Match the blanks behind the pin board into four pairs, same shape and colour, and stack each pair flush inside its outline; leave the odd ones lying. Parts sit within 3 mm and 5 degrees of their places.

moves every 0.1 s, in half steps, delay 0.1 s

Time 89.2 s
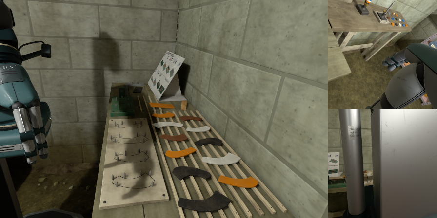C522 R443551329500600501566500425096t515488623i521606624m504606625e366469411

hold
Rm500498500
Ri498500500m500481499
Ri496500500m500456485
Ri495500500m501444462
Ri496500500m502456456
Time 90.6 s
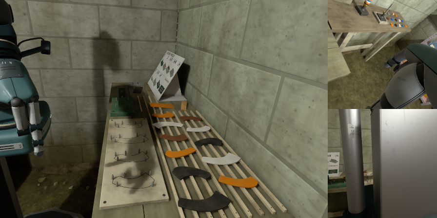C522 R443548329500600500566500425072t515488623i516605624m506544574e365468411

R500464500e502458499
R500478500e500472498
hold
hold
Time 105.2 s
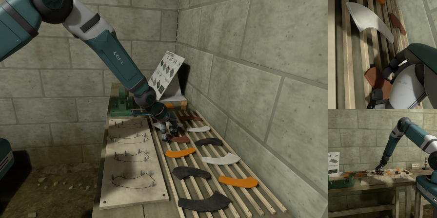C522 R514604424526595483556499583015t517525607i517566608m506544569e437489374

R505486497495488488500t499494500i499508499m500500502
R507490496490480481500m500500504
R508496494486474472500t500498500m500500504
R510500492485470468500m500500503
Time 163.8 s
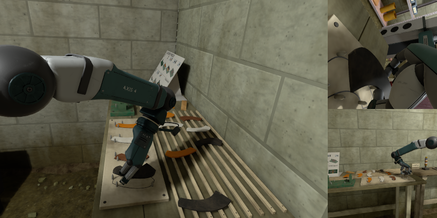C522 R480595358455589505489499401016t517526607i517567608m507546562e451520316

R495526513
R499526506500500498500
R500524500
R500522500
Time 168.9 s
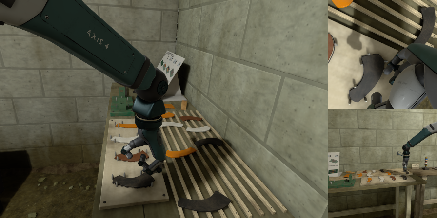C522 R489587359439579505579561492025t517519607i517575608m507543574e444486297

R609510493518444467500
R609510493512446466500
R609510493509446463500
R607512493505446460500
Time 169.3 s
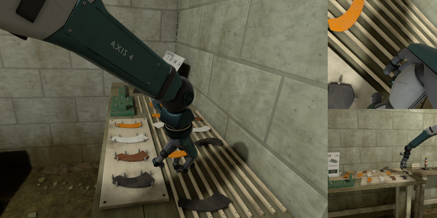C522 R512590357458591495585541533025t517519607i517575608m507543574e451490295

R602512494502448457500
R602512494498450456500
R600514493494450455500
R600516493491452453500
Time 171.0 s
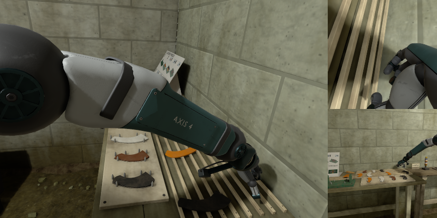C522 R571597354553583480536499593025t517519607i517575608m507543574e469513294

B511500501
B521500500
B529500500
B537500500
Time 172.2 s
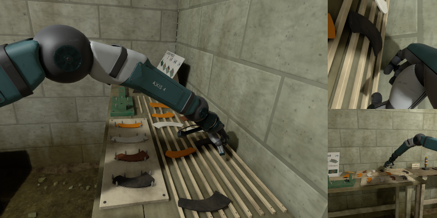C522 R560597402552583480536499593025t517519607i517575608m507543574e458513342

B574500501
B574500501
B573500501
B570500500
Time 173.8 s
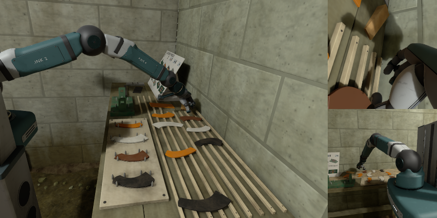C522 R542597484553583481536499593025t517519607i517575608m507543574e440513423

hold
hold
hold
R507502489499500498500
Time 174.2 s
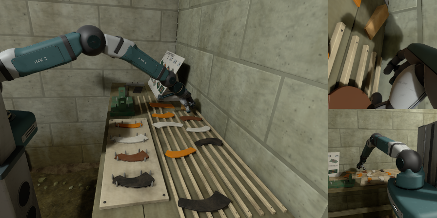C522 R542597484553583481536499593025t517519607i517575608m507543574e440513423

R514504475499500496500
R522506460498502493500
R523510454496502491500
R519522463
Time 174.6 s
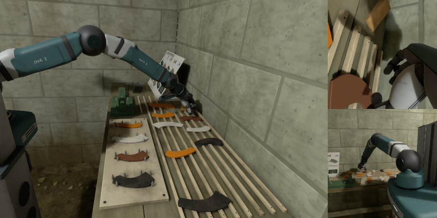C522 R545597480555581480536499593025t517519607i517575608m507543574e441513422

R511532480499500496500
R506528493
R501518496
R500508498500500500500
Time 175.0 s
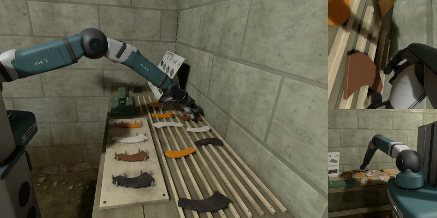C522 R548603475558579478536499593025t517519607i517575608m507543574e443515420

hold
hold
hold
Rt500505500i500495500
hold
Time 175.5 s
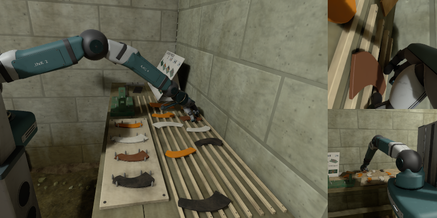C522 R548604474558579478537499593025t517519607i517575608m507543574e444516420

Ri500494500
Ri500500499
Ri500501499
Rt500502500
Rt500502500
Rt501503500
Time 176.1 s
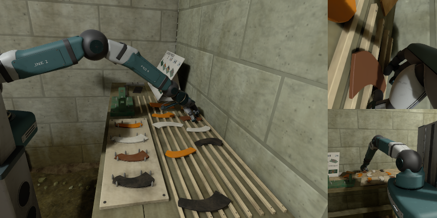C522 R548604474557579478537499593019t517525607i516573608m507543574e444516420

Rt500499499i500499499
Rt500500499i500497499m500500498
Ri501496499m500500497
Rm500500497
Rt500501500m500500497
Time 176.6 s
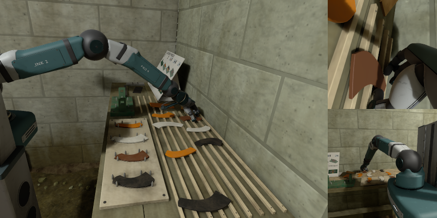C522 R548604474558579478537499593017t517526606i517573608m507544572e444516420

Rm500500497
Rm500500497
Rm500500497
Rm500500497
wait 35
R496500499501502504500
R494500499504506509500
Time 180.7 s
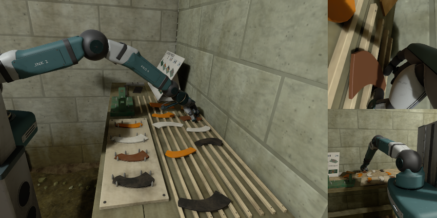C522 R548604474558579478537499593016t517527606i517572608m507544566e444516420

R493500496506512516500
R489500493509518521500
R488500491511520523500
R486500490513522524500
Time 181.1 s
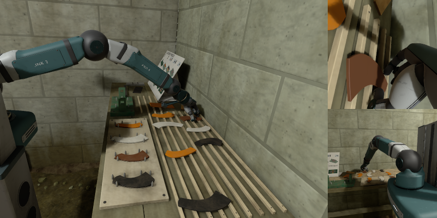C522 R547604474548585478544499590018t517527606i516575609m507544566e444516420

R486500490512520519500
R487500493509516514500
R489502495506510510500
R490502498
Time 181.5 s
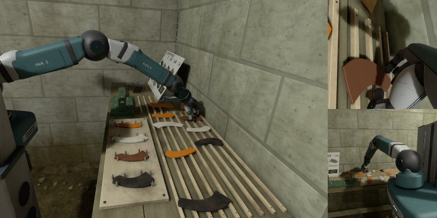C522 R545604472533592479556499583020t517527606i515580610m507544566e444516419

hold
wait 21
R492500498
R492498498t500499500m500500501
R492492500t500496500i502491497m500500504
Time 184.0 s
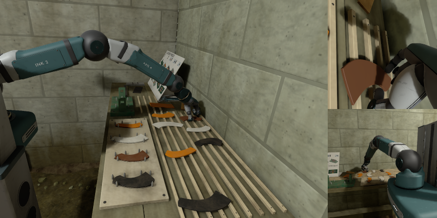C522 R545604472531593480558499581021t517527606i515581610m507544566e444516419

R492486500498496500500t499493500i501493497m500500506
R495484503496490493500t499493501i501494497m500500506
R504488509492484484500m500500505
R510498511489478479500
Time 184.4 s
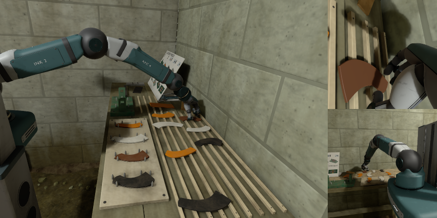C522 R544601472533592479556499583023t516521606i516574607m507543572e444514419

R510498509486474474500
R508504508487478476500
R507510506490482481500
R505514503495490488500
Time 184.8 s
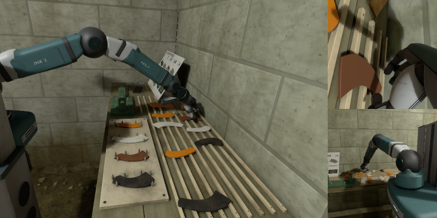C522 R547601474551583478542499591026t516519607i516575607m507543575e443514420

R502514500
R500510500500500500500
hold
hold
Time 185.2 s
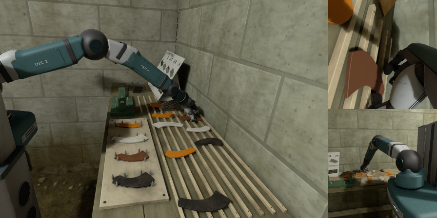C522 R548604474556580478538499593026t516519607i516575607m507543575e444516420

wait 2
R498498500
R495498497
R494500492
R496502493500502502500
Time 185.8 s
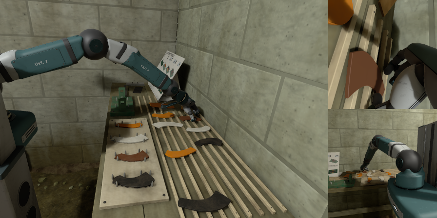C522 R547603474556580478538499593026t516519607i516575607m507543575e443515420

hold
R500500500500500500500
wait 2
Rt501505499i501495500
hold
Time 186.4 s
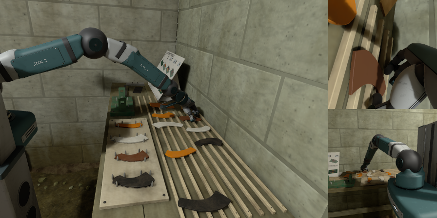C522 R547604473555580478538499592026t516519607i516575607m507543575e443515420

Rt501504500
Ri500495500
Rt500501500
Rt500503500i500496500
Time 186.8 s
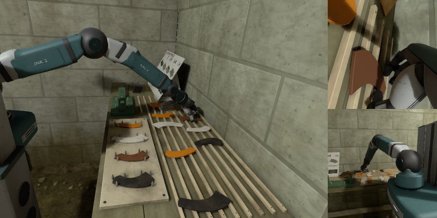C522 R547604473555580478538499592019t517523606i517570607m507543575e443515420

Rt500503500
Rt501504500
Rt500500499i500498499m500500499
Rt500500499m500500497
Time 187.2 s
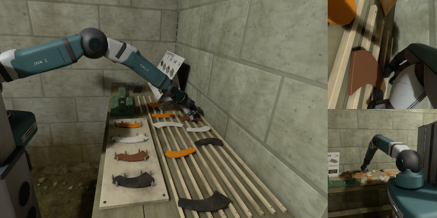C522 R547604473555580478538499592014t517526607i517566608m507543575e443515420

Rt500501499i500497499
Rm500500497
R498500500i500498500m500500497
R497500497502506507500m500500497
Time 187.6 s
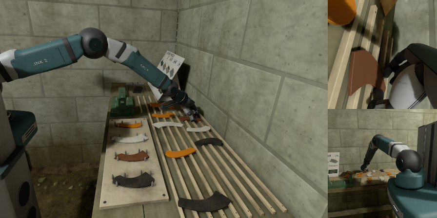C522 R547604473555580478538499592014t517526606i517566607m507543571e443515420

R495500497505510514500
R493500494508516518500
R493500494512518519500
R493502494510518517500
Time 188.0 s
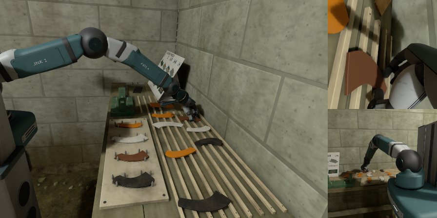C522 R545604472545586477546499589014t517526606i517566608m507543569e443514419

R493502494507514512500
hold
R499502498501502502500
R500502500
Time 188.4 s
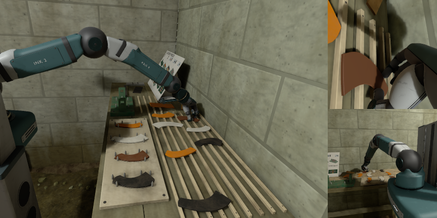C522 R544604472537590478553499585014t517526606i517566608m507543569e444514419

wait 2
Ri500499500
R500498500t500499500i500501500
R500492500498498500500t500496501i500503500
R500484502499496498500t499494500i499506500
R493484502494490490500i499507500m500500503
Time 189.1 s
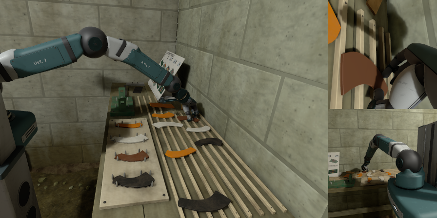C522 R544603471537590478553499585015t517525606i517567608m507543569e443514419

R488492505492482484500t500497500m500500504
R486508505490480481500m500500504
R489518504492484484500m500500503
R493522502494490490500
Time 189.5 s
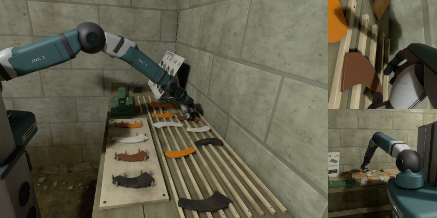C522 R542602472548585478544499590023t516520606i516574608m507543572e442510419

R498520501
hold
hold
hold
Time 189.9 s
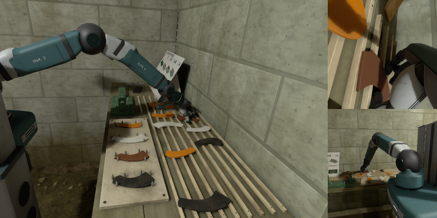C522 R542605473552582478539500592024t516520606i516574608m507543574e442511420

Rt501505500i501495500
hold
Ri501495500
Rt501503500i500495500
Ri500499500
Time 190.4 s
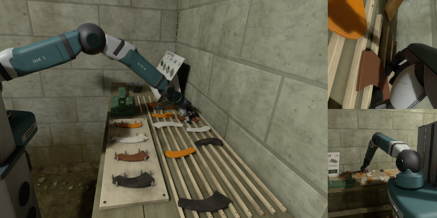C522 R542605473552583478540500592018t516524606i517569608m507543574e442511420

Rt500498500
Rt500503498i501494497m500500499
Rt501510496i502488494m500500497
Rt502515495i503485493
Rt502513496m500500497
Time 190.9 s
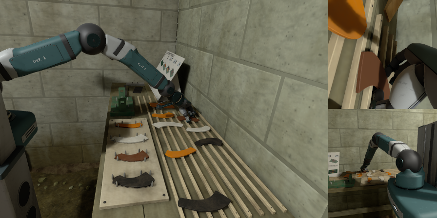C522 R542605473552583478540500592014t516526605i517566607m507543572e442511420

R498496501t502514496i503485494m500500497
R498486501m500500497
R493470502502502500500m500500497
R487450503505504505500t501512495i501486494m500500497
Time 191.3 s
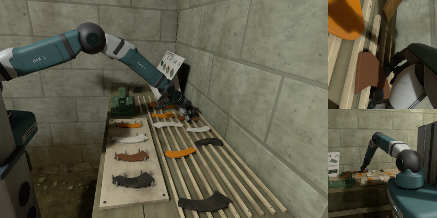C522 R542604473552583478540500592013t517527606i519566607m507543569e442511420

R468446507508512516500t501508497i500491496m500500497
R441450513513522532500t501506497i501493497m500500497
R418456517516532543500m500500497
R407458521517538547500t501507497i502490496m500501498
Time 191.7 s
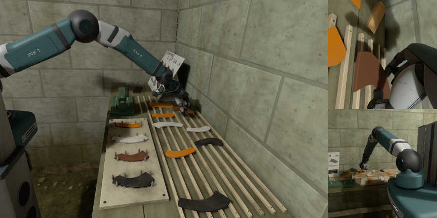C522 R532594475536591479550500587014t517527606i518567608m507543565e437502419

R402462522517542549500t500509496i501488495
R400462523513546548500t501510496i502487494m500501499
R398460523509548549500t500512495i502486493m500501499
R394460524505550548500t501513495i503484493
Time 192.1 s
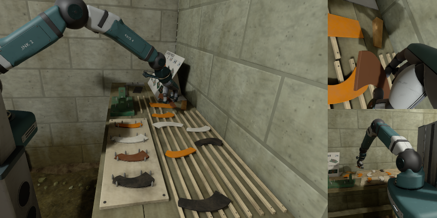C522 R510586479498599485572512569014t517527606i517566608m507544563e429492419

R394460524501552546500
R394460524498552543500i503485493
R402466524492554541500
R417474519489556538500
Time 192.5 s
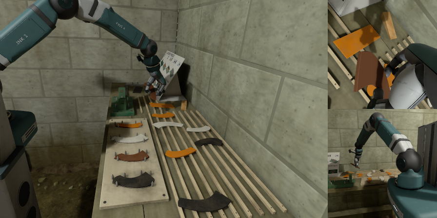C522 R488577483464593493584536540014t517527606i518566608m507545562e422485420

R437484516486558534500
R452492511482558531500
R463498510479558528500
R467502509478558523500
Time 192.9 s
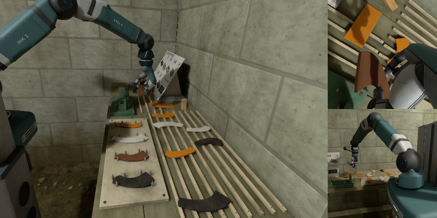C522 R474574486442581504581558499014t517527606i518566608m507545562e419486423

R468500507474558521500t501512495i502486493
R468500505471558518500t500507497i501490496
R468500507468558515500t500505498i501492497
R467500509466556512500i501493497
